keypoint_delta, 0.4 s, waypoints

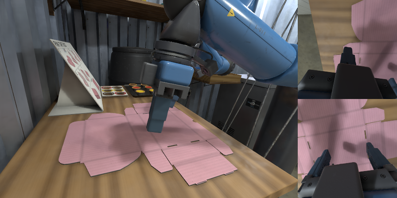R 62 154 472, -33 94 -9, -34 -4 94, 94. L 21 137 242, -15 99 -6, -16 4 99, 0. Base. Camera 1068, 2 32 95, 100 -7 0

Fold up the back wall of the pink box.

R501568500501500501500500501 L444548473520502513521503504 B500500500
